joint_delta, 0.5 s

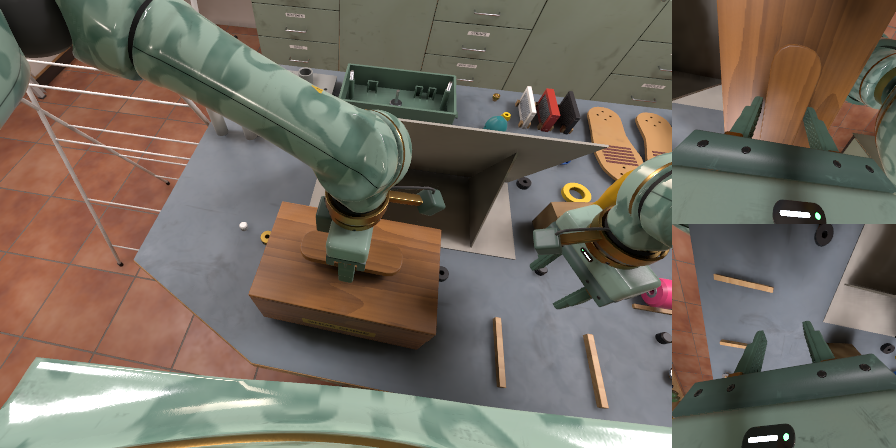R joints 55 71 -66 133 103 -105 -18, 330 -293 121, 0 1 -100, 94 35 0, 51. L joints 104 10 -113 114 112 -80 29, 336 5 141, -1 1 -100, -99 11 1, 58. Torso joints 351. Base. Head 6 59. Camera 129 7 572, 51 5 -86, 10 -100 0

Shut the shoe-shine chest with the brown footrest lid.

R500500500500500500500500 L554512528523566480500500 B500500500
